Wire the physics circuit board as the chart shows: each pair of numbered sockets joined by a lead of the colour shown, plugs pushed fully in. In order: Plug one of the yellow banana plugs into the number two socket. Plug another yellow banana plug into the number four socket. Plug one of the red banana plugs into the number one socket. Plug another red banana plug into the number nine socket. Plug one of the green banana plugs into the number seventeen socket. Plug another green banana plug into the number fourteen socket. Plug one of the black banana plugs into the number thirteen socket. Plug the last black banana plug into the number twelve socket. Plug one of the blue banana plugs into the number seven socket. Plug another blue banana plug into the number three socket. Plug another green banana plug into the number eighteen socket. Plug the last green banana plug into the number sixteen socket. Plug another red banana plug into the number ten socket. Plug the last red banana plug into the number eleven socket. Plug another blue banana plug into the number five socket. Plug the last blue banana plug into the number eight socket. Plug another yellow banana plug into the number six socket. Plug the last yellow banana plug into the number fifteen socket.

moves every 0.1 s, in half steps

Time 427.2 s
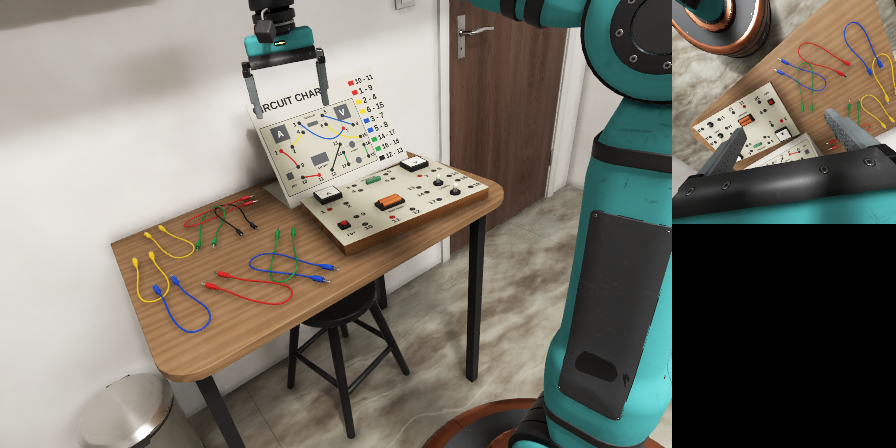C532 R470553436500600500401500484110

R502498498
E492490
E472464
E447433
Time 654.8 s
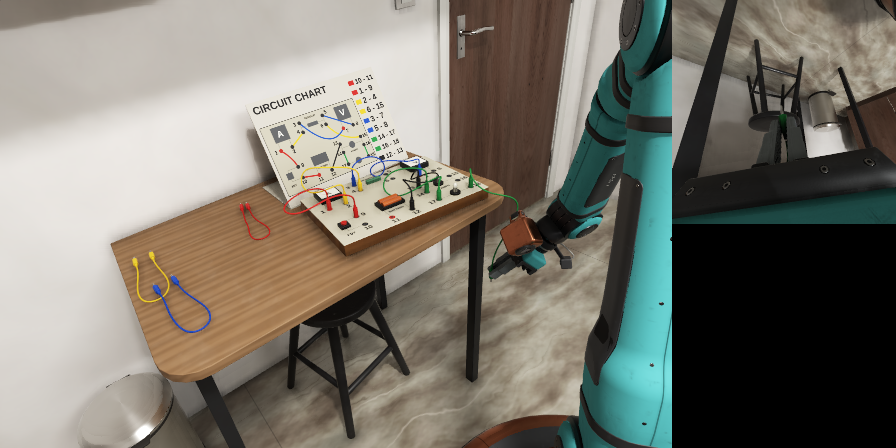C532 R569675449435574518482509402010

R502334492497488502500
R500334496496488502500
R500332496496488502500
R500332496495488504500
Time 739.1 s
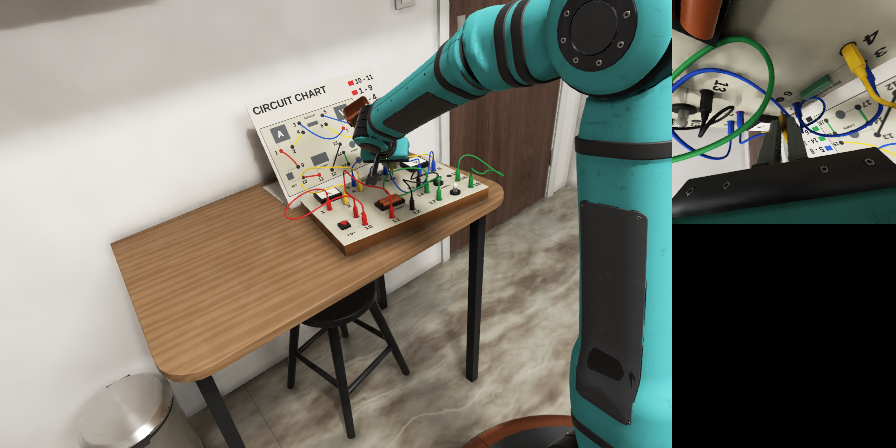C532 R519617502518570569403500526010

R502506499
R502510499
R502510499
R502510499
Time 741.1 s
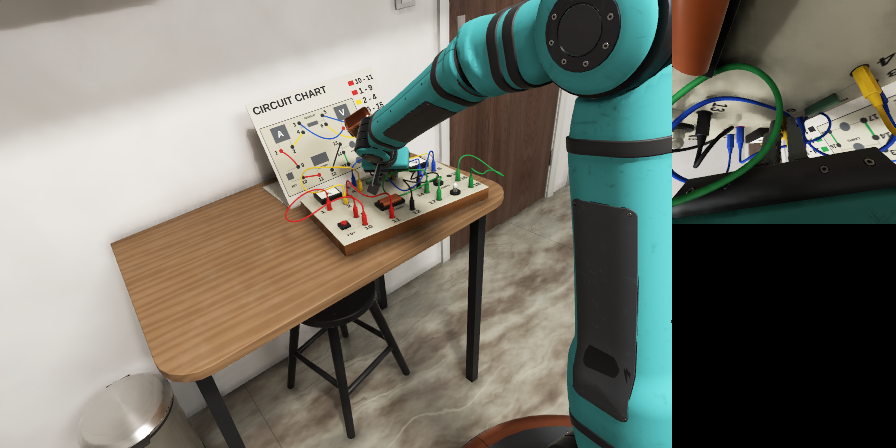C532 R518623502518571569403500526010

hold
R502500499
R502502499
R502504499
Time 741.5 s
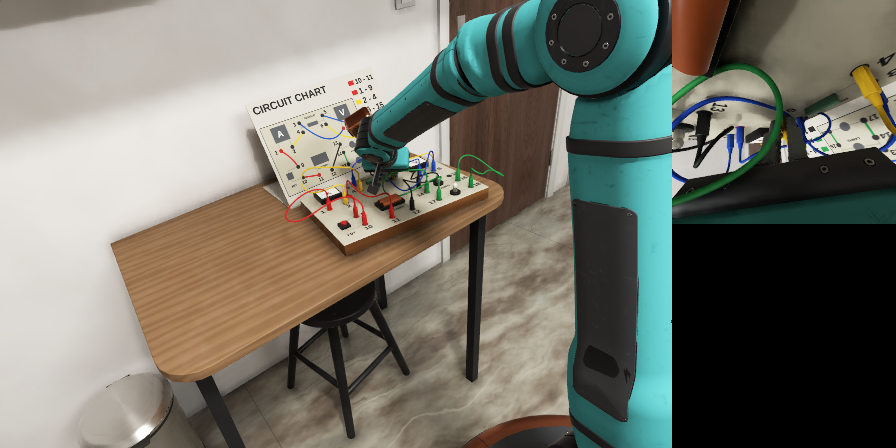C532 R519623502518570569403500526010

hold
R503500501
R503498501500500500510
hold
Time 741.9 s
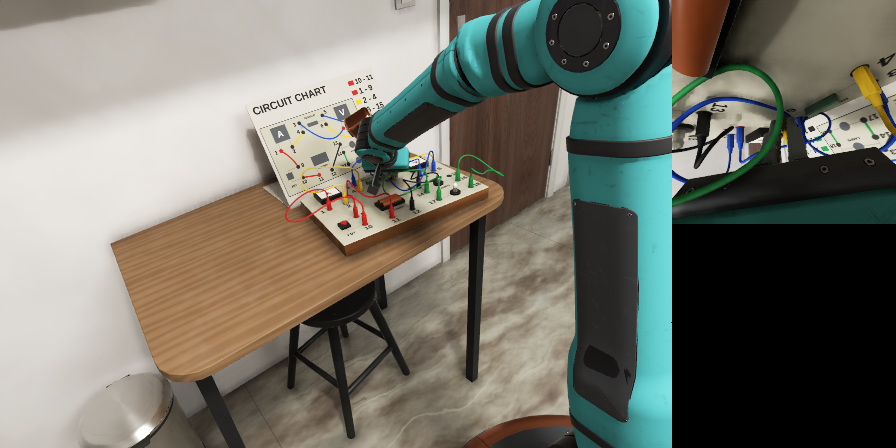C532 R519623502518570569403500526010

hold
hold
R500492496
R496472480
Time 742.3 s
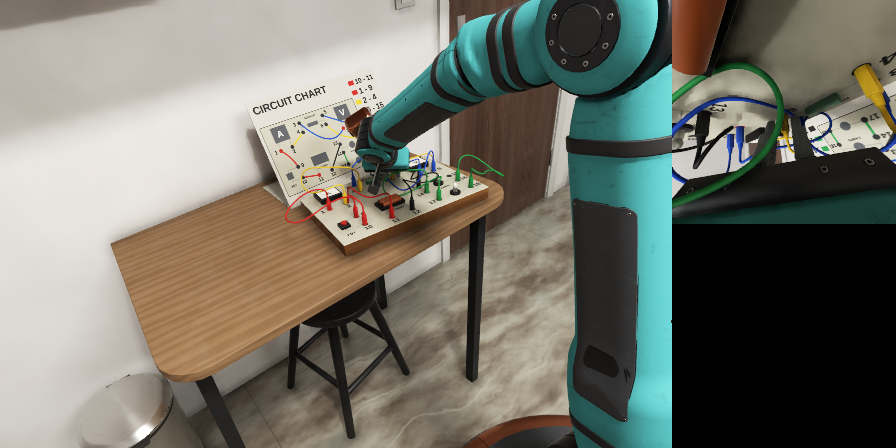C532 R519623502518570569403500526020

R491446464
R487412443
R485386435498500501500
R486368437486500503500
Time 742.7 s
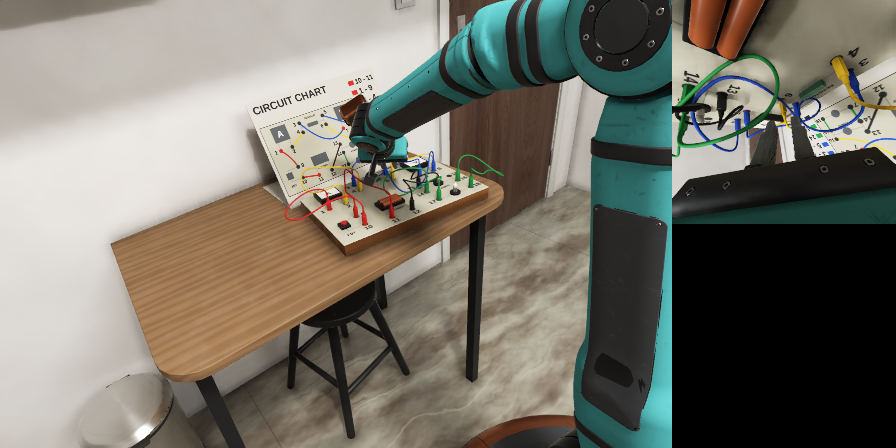C532 R517611495518570569403500526020

R488360445472500506500
R488358454454500512500
R488362459443500517500
R488380465447498516500
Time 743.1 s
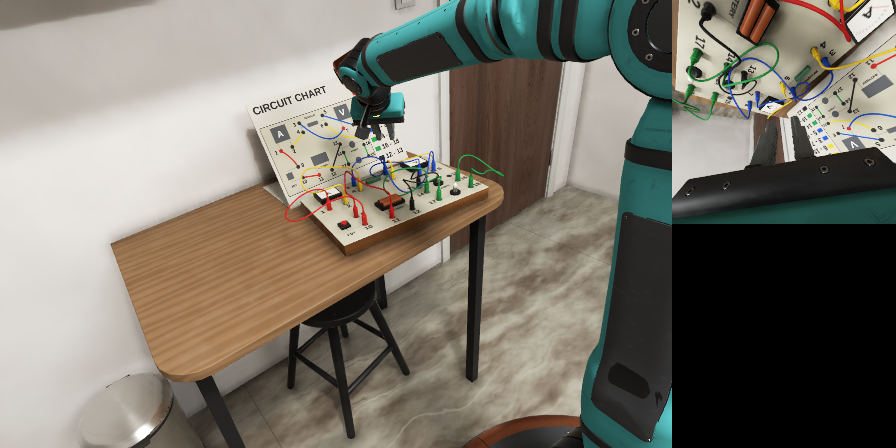C532 R515588487515584553404501527020

R491406472460498512500
R496440484476498508500
R498470491
hold
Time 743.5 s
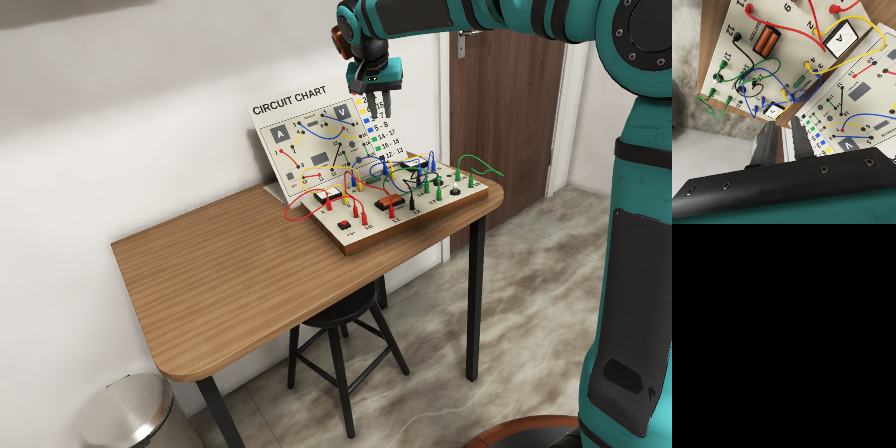C532 R513576483509593537403500525020

hold
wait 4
R502500499
hold
hold
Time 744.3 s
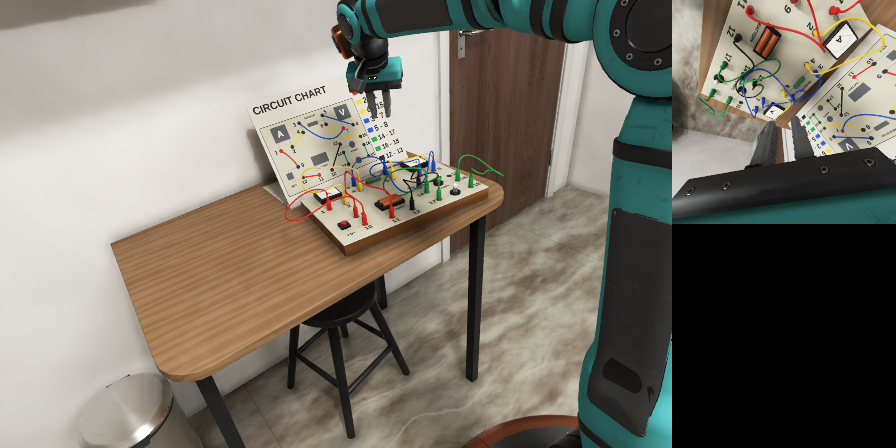C532 R513576483509593536403500525020

hold
R524498514501492502510
R551498533501480502500
R585498555504462505500
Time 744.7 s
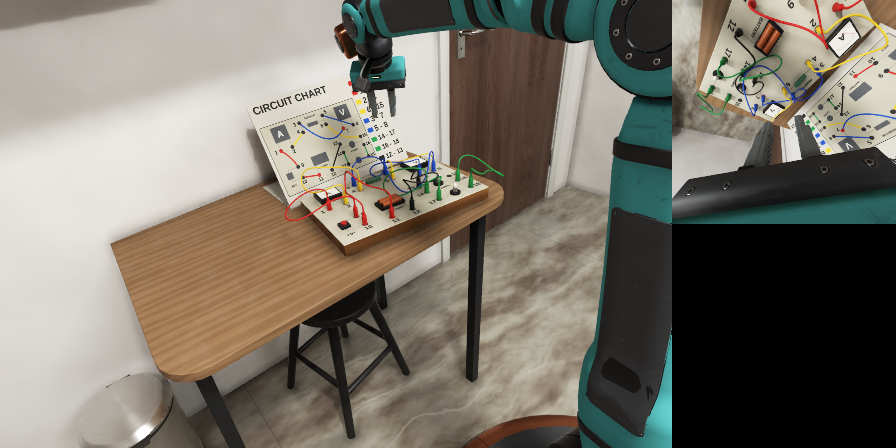C532 R517577485507593537402499521030

R603498568505448506500
R613498573507438507500
R612498574506432508500
R610500572508428510500
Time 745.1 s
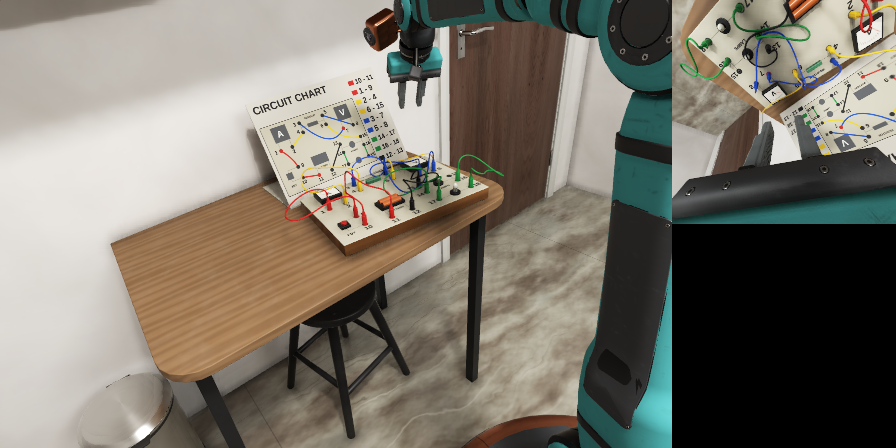C532 R534577497491592539401495488030

R606498570508424511500
R604498568509420510500
R602504568509416509500
R601516567510414511500
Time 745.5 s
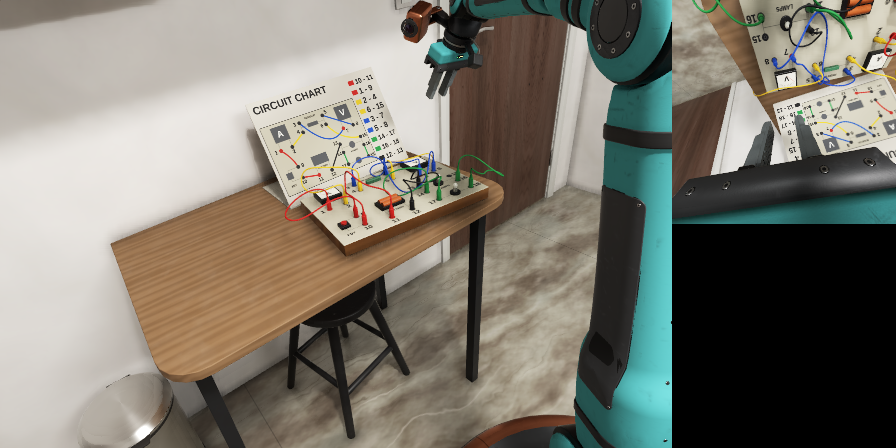C532 R551577509469589533417491445030

R597530564508414512500
R588552557507412511500
R578572550509412512500
R566592541508412511500
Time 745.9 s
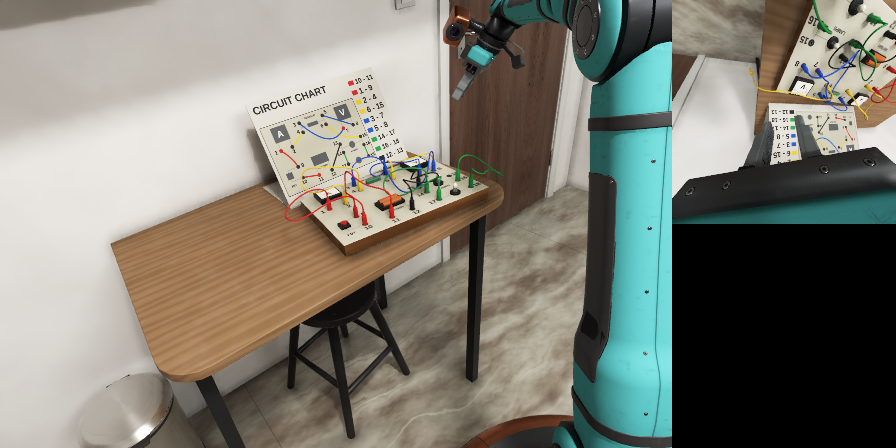C532 R567585520450585516455491411030

R561604537508412511500
R558612536508412509500
R559620536507412510500
R561626538505414509500
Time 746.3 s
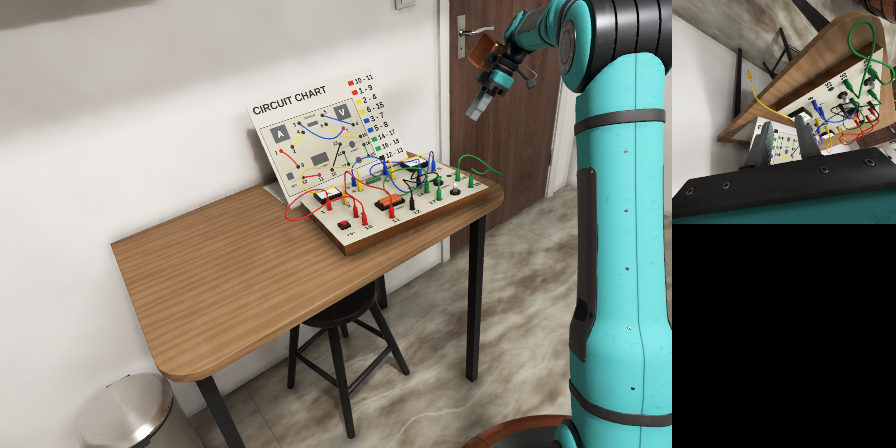C532 R578603527442581493505494400030

R561630538506418509500
R558630535504428508500
R551624529504442506500
R534604519504460503500
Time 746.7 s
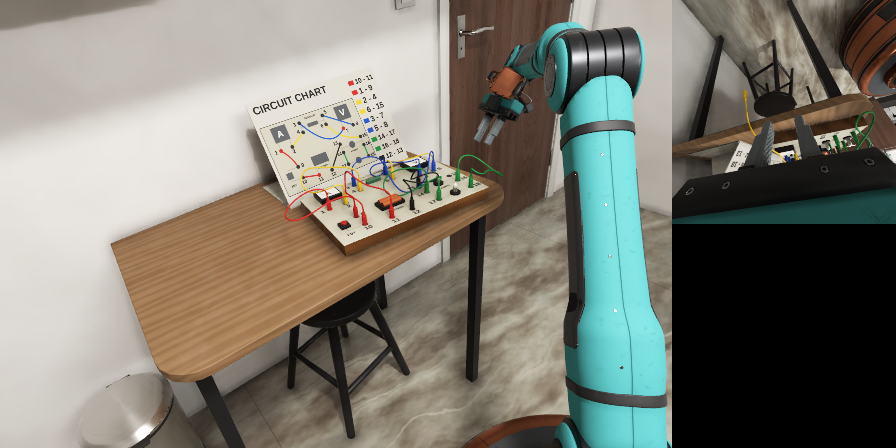C532 R588626533446579471547499412030

R518580510502478500500
R506548502
hold
hold
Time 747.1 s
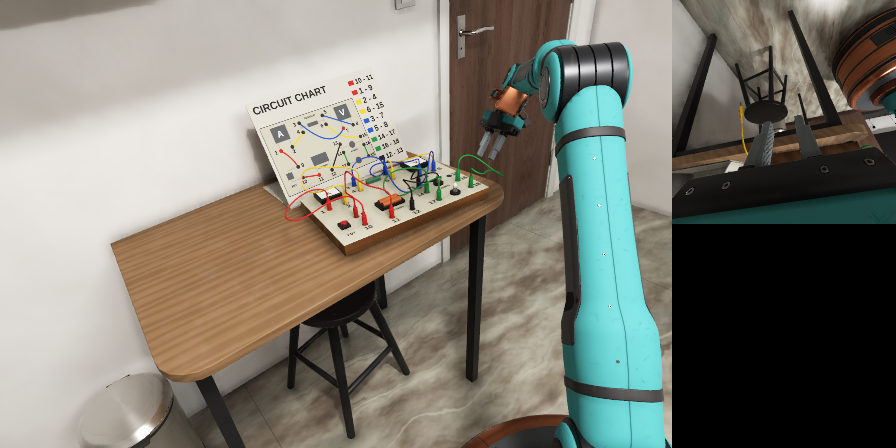C532 R590636534449579466555500417030

hold
R498498499
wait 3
R497496497
hold
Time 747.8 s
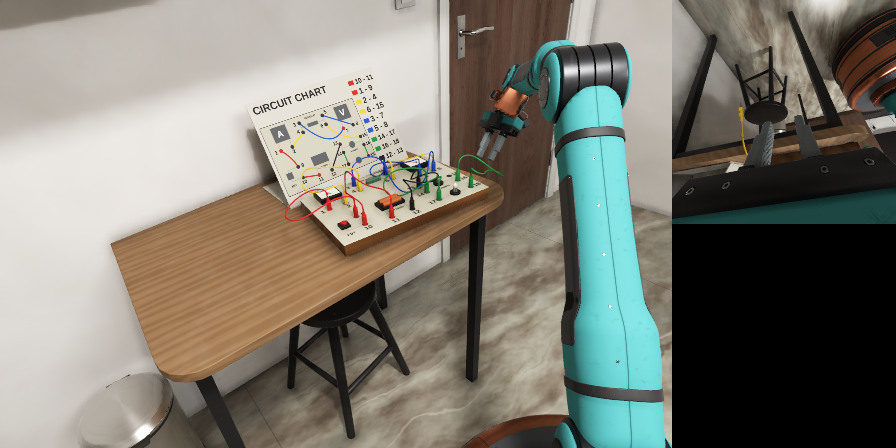C532 R590637535449579466555500416030

R496496499
R496496499
hold
R499496497
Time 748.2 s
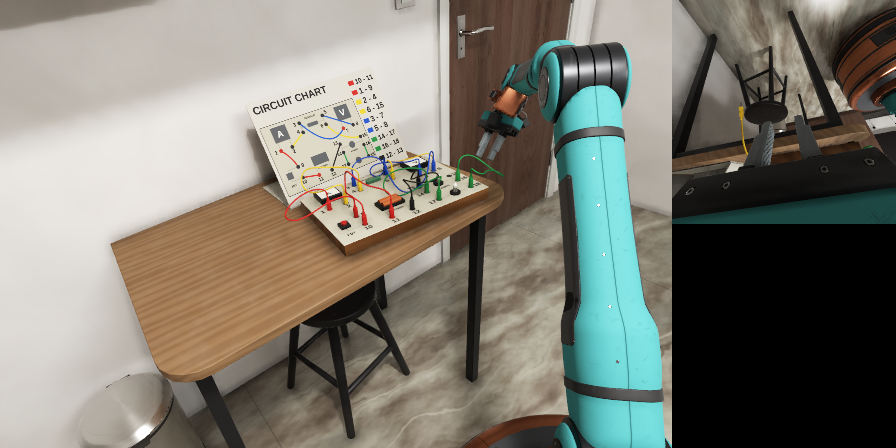C532 R590637535449579466555500416030

hold
R492504506
R476518517
R455538536
R435556553
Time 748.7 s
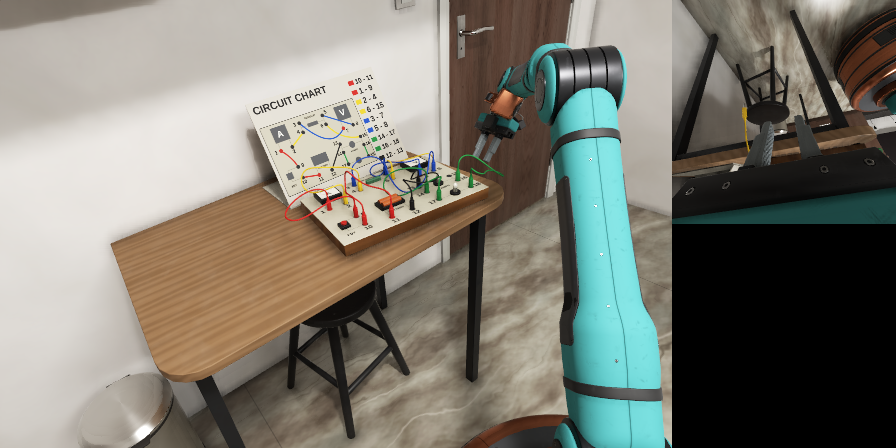C532 R587639537449579466555500416030

R419568564
R411574568
R413570562
R420562545
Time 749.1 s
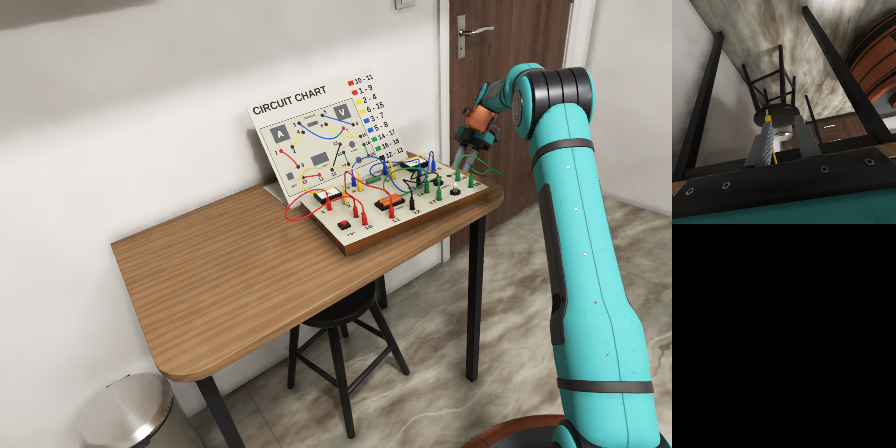C532 R573652549449579466555499417030

R431546524
R444528503
R461512491
R478502491
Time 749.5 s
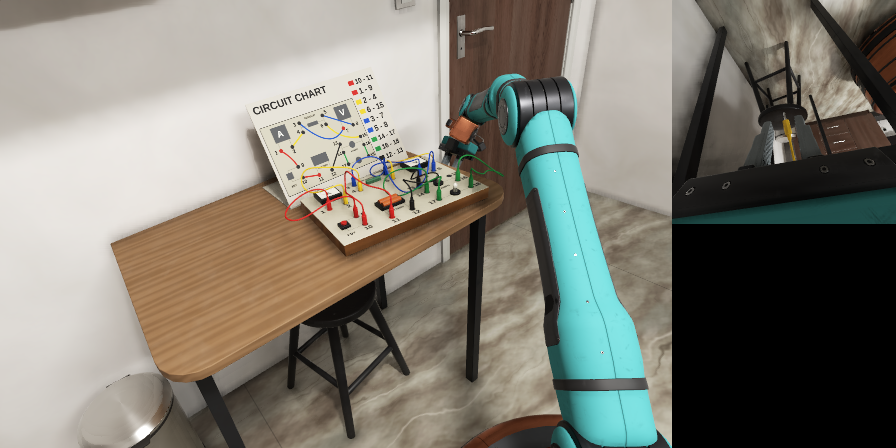C532 R563658551449579466555500417030

hold
hold
R499498497
hold
R497498497500500500493
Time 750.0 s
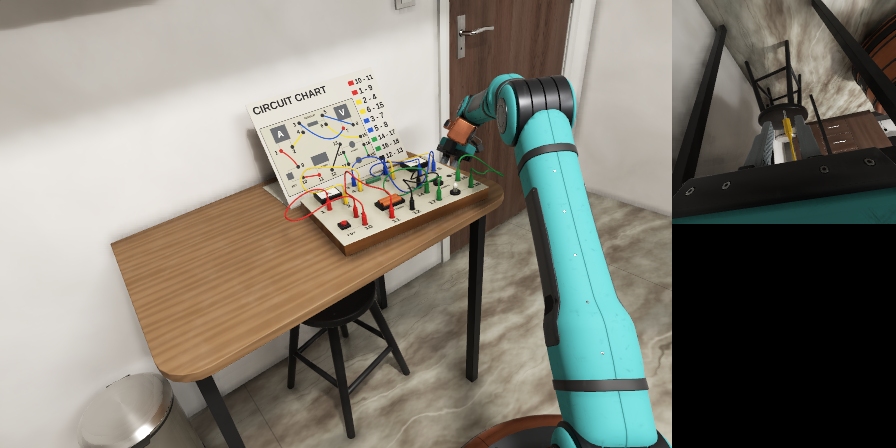C532 R562659550449579466555500416030

R485502487499500508500
R472506476498500514500
R465506472498500514500
R466504475499500510500
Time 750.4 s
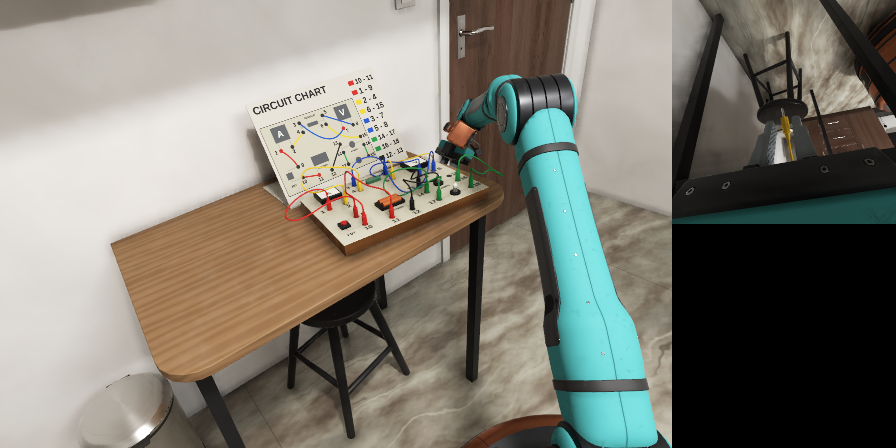C532 R558660548444575465555502416023

R478500483
hold
R497498497
R499498498500500500477
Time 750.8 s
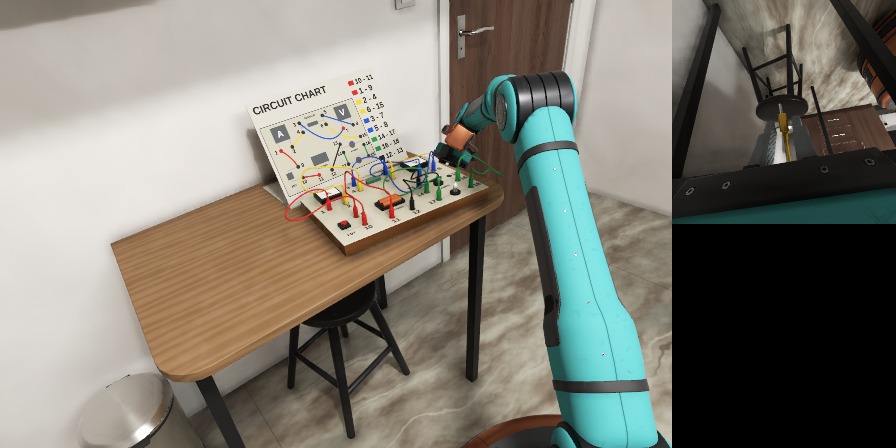C532 R556660546443574465555503416023

hold
hold
hold
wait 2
R519484512
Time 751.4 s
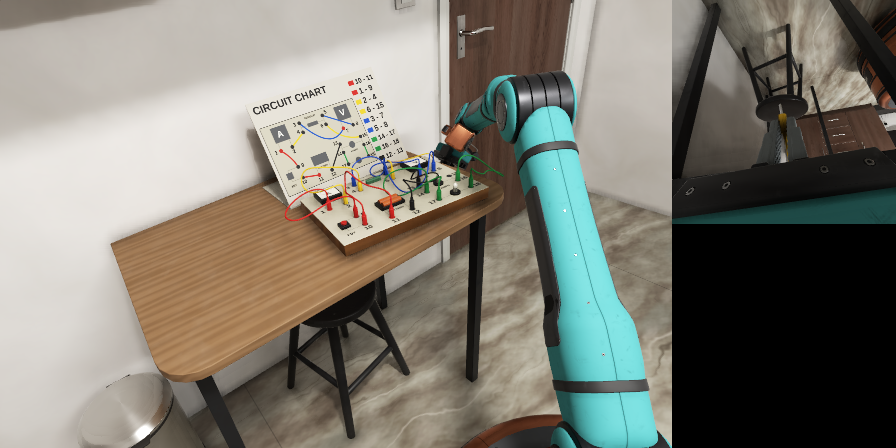C532 R556660546443574465555503416010

R540466527
R552436535506502500500
R549406531510504501500
R537370523516506501500
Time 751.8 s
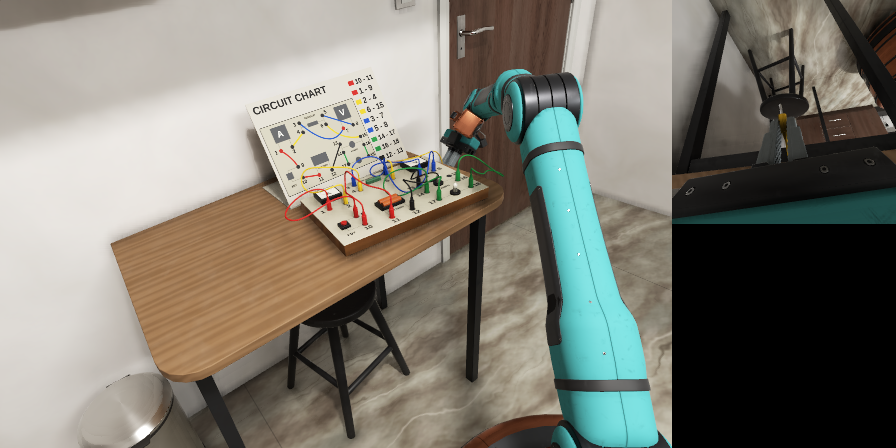C532 R563652551442575467554505416010

R526346517518508501500
R516332510520508501500
R507328503520508502500
R501328494520506503500
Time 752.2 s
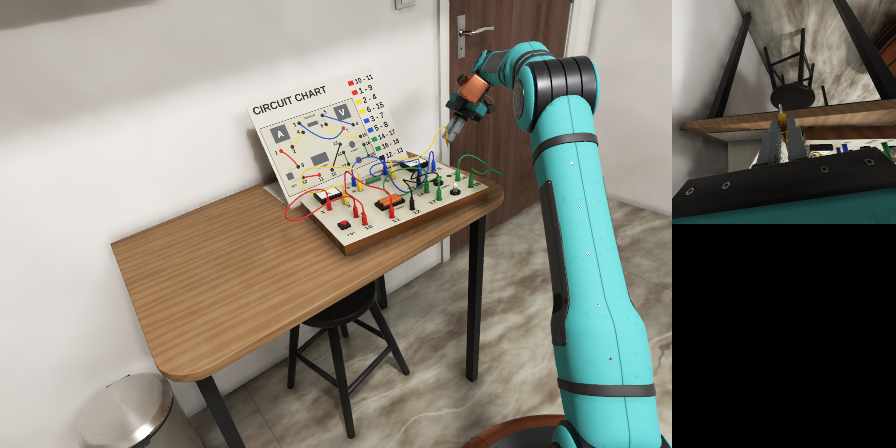C532 R567622553441578480550516415010

R496332481518506506500
R490348457512506505500
R486368430506506506500
R477398396496504508500
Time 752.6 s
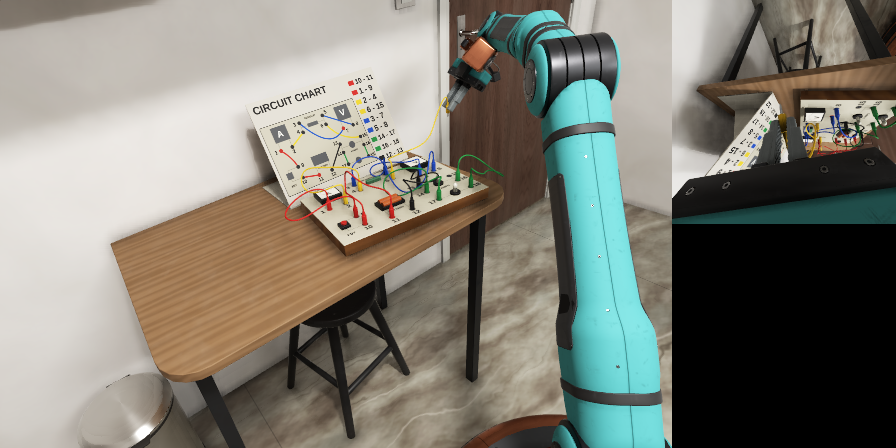C532 R566600548438577487547523415010

R469426367486504508500
R464456345480502508500
R460478332476502508500
R460502329472502510500
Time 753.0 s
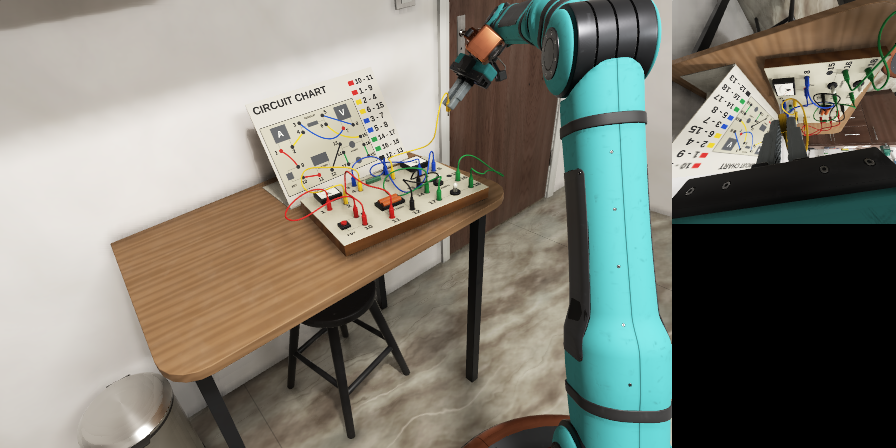C532 R561590524434573482544518412010

R461520334470502509500
R468544359469500508500
R473566389471500505500
R483596429477498503500
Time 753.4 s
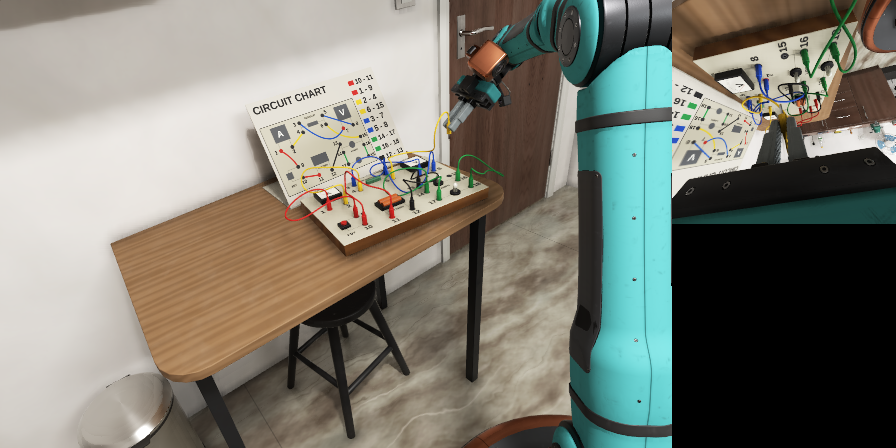C532 R555598498430565470542503409010

R491614460
R495606483494500501500
R498584491
R499548496500500500500
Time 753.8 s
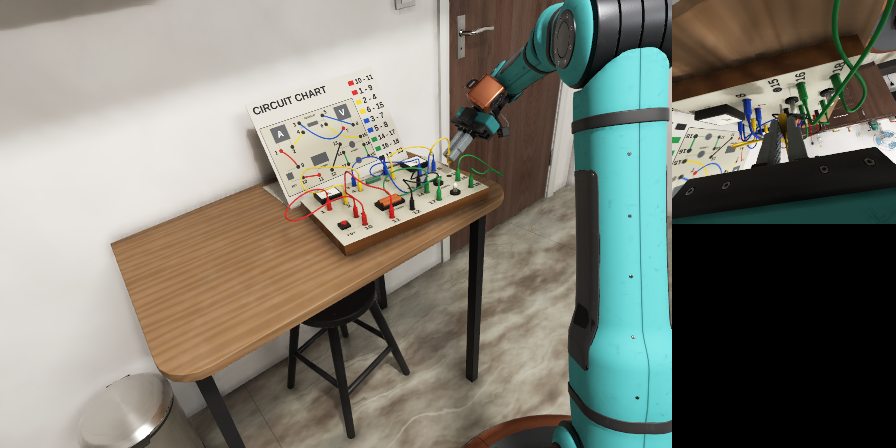C532 R554615495429563467542500409010

hold
hold
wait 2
R498504500
R500508500
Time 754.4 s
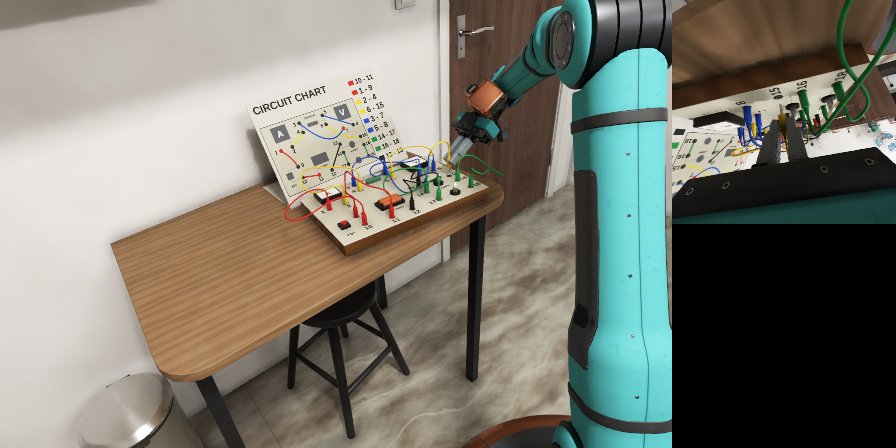C532 R554617495430563467543500409010

R500510500
R500510500
R498510498
R498512498
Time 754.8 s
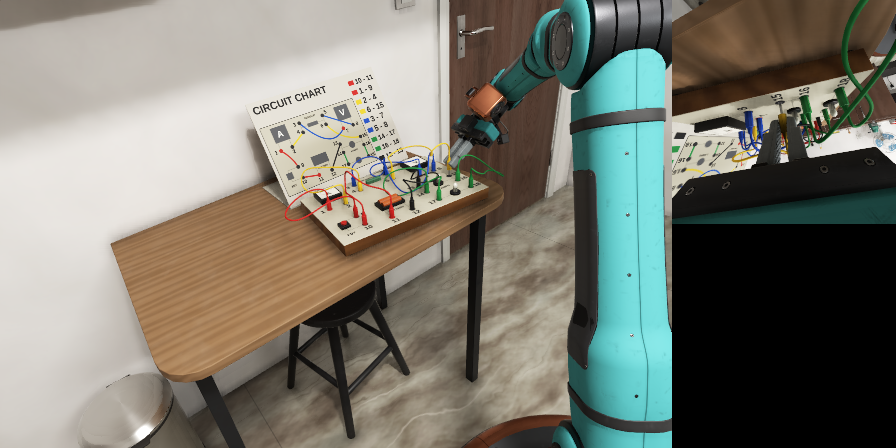C532 R554619495429563467542500409010

R498516498501500496500
R498520498503500495500
R498522498
R498524498503500495500
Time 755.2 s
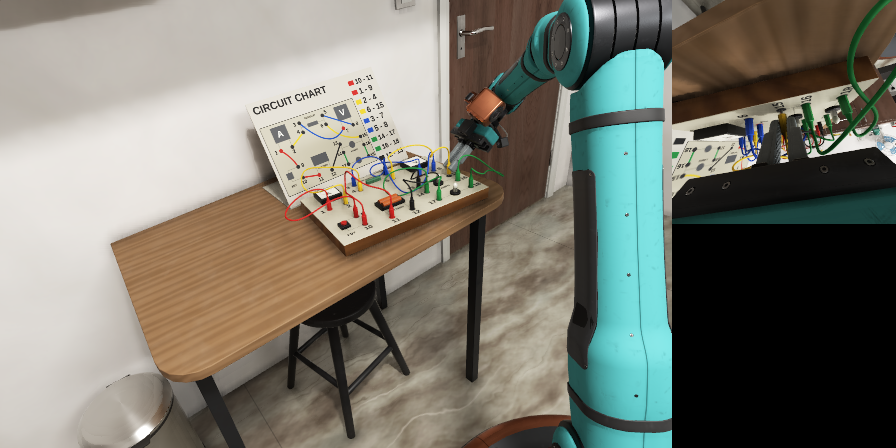C532 R554622495430564468542500409010

R498518498500500498500
R500514498498500502500
R500502498
R500496498
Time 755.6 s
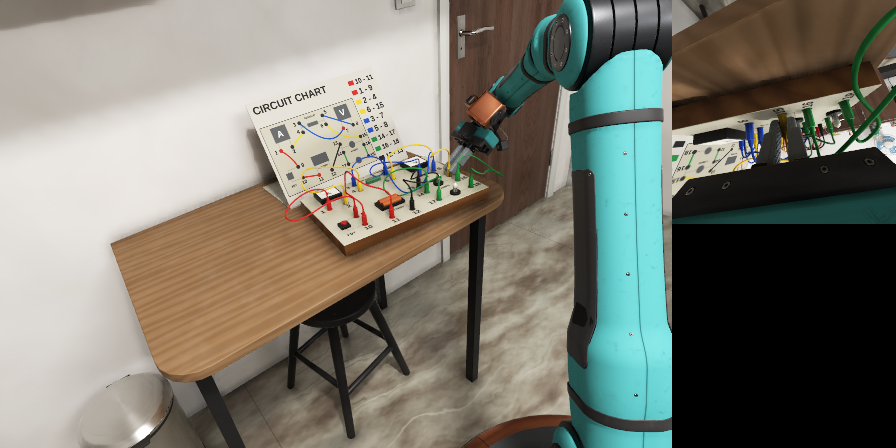C532 R554624495429563467542500409010

R498494498
hold
R498494498500500500500
hold
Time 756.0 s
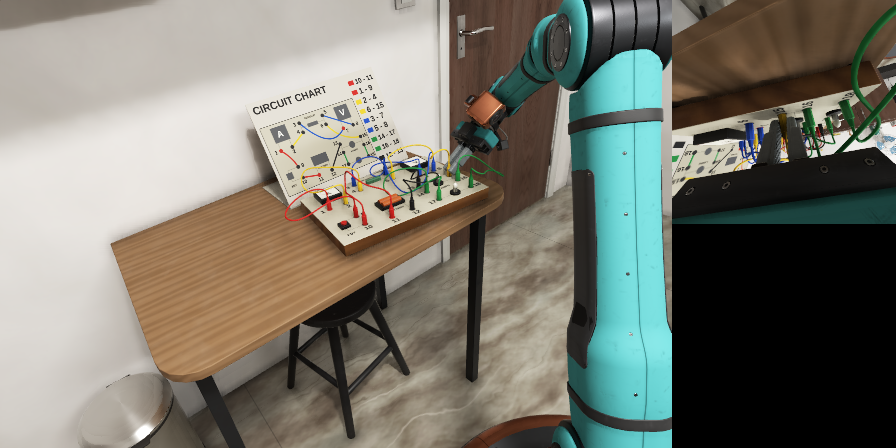C532 R554624495430563467542500409010

hold
hold
R500494498500500500510
hold
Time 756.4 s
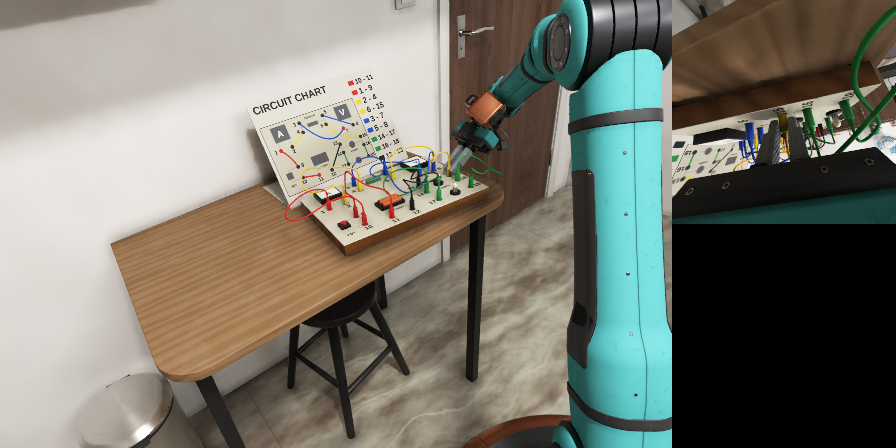C532 R554623495430563467542500409020

hold
hold
R504492501
R519472508
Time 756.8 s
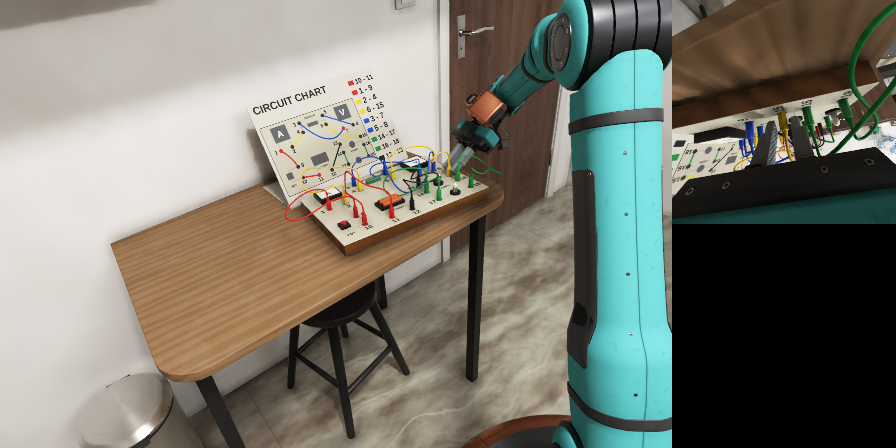C532 R554623495430563467542500409020

R537446516
R554416524
R561392528500502498500
R558372525504508493500
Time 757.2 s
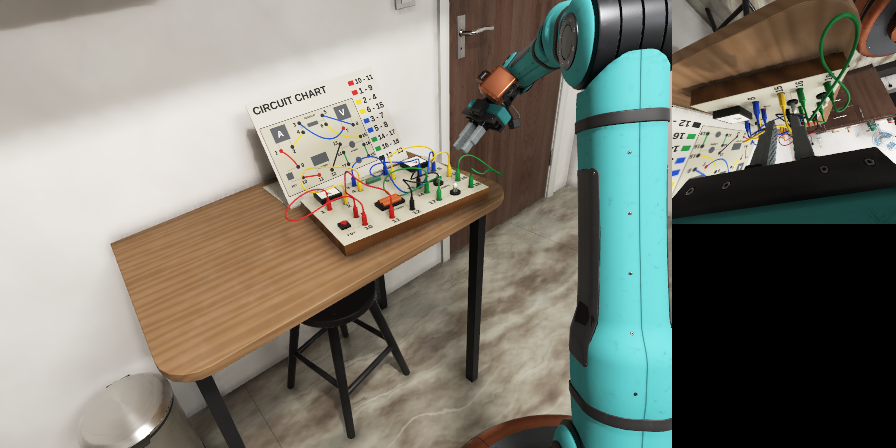C532 R563609500430564468542500409020

R549362521506516483500
R540354516508526473500
R534356516506536468540
R532356514507540467540
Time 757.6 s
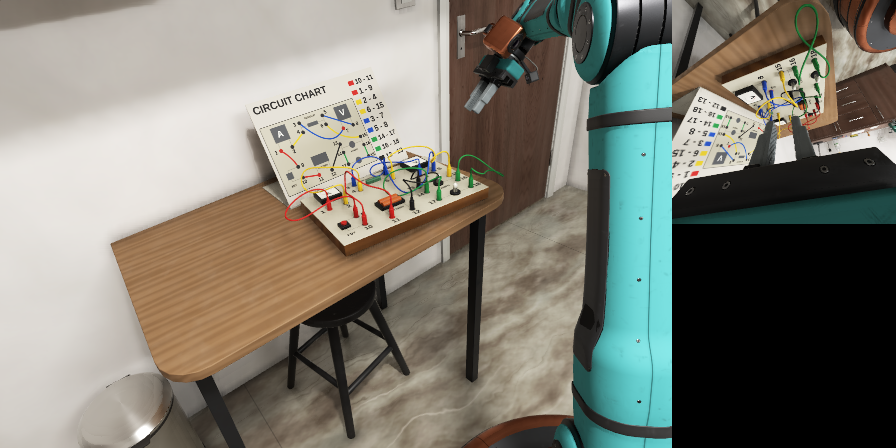C532 R570588503435573478530498405022

R529368514508540471540
R522390510508530478526
R514422507507520488500
R508456503505510493500
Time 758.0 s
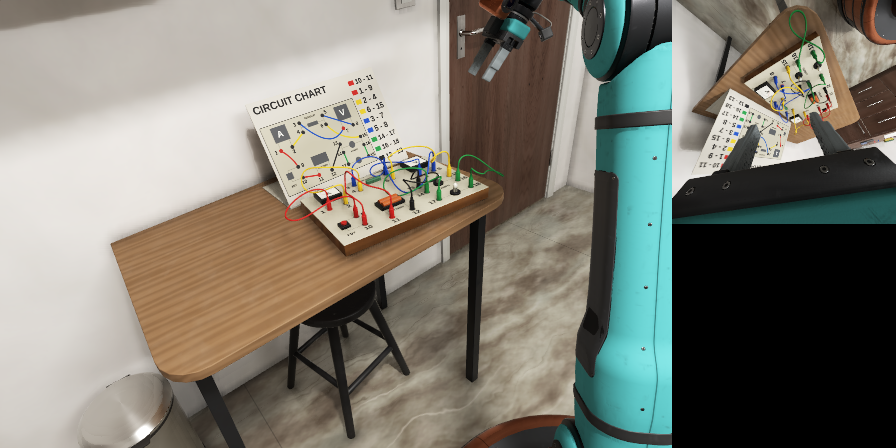C532 R574569505444582493511499401070

hold
hold
hold
hold
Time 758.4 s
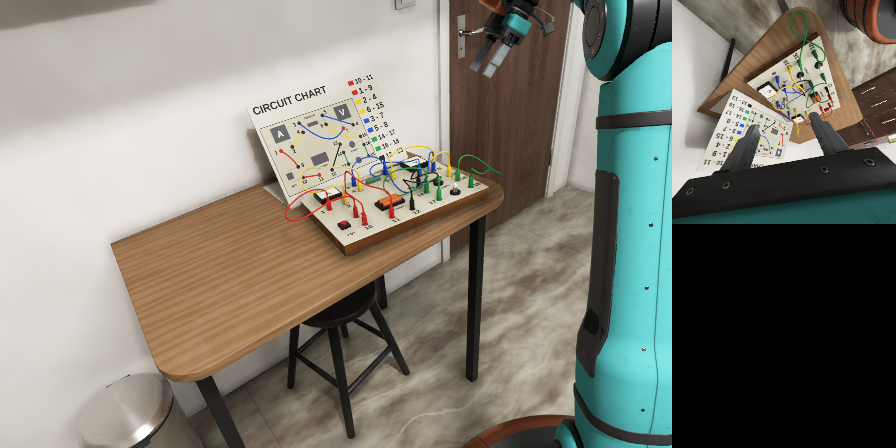C532 R575567505445583495509500400070

hold
hold
hold
hold
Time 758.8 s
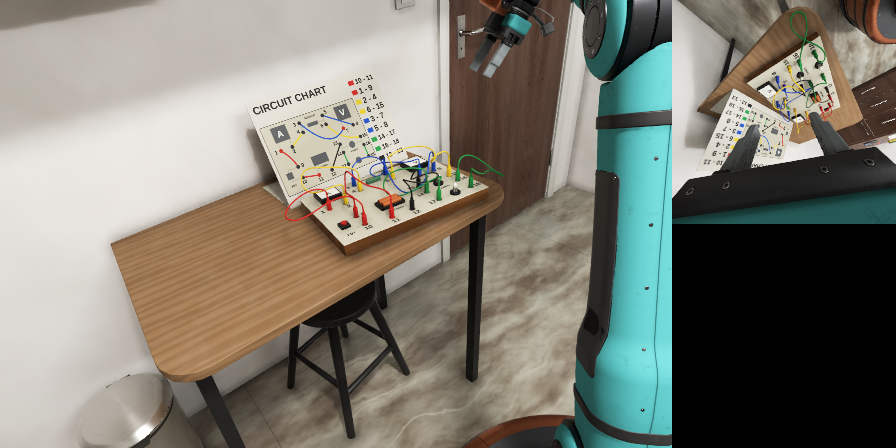C532 R575567505445583495509500400070

hold
hold
hold
hold
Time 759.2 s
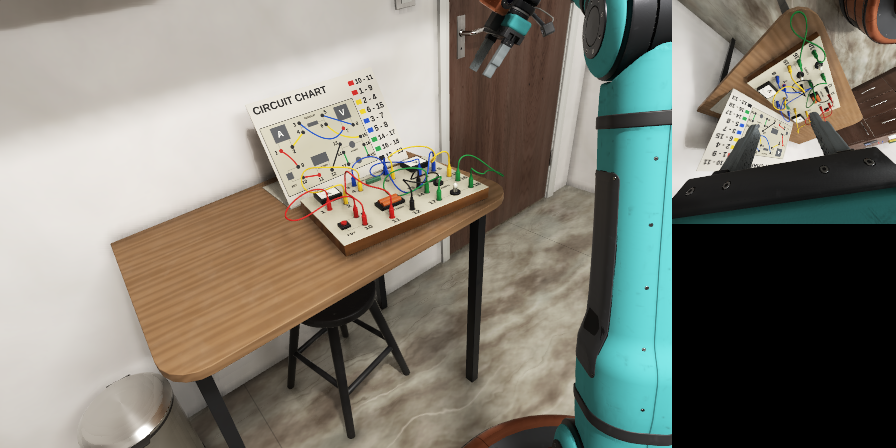C532 R575567505445583495509500400070

done
